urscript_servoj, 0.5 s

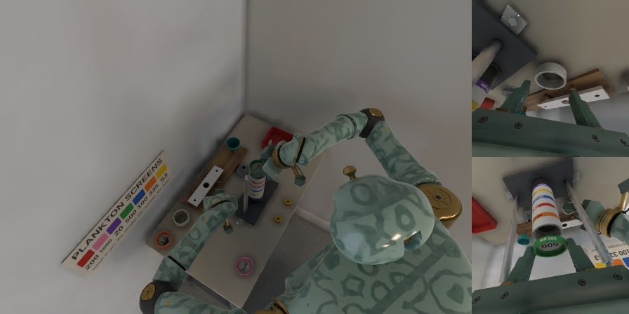R joints 91 29 -73 124 95 -112 102, 491 -45 235, 49 22 -84, -41 91 1, 57. L joints 68 34 -77 108 62 -80 67, 545 78 50, 47 -26 -85, 49 87 1, 69. Torso joints 244. Base. Camera 116 291 1051, 46 -30 -83, -57 -82 -1
servoj([1.5911, 0.5134, -1.2714, 2.1718, 1.6642, -1.9568, 1.7742]) # right
rq_move(123) # right
servoj([1.1839, 0.5985, -1.3477, 1.8839, 1.0755, -1.3946, 1.1755]) # left
rq_move(95) # left
set_torso([0.244])
set_base([0.000, 0.000, 0.0000])

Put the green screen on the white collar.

servoj([1.5573, 0.5202, -1.2833, 2.1795, 1.6195, -1.9412, 1.7645]) # right
rq_move(135) # right
servoj([1.1473, 0.5899, -1.3578, 1.8590, 1.0223, -1.3570, 1.1637]) # left
set_base([0.000, 0.000, 0.0001])
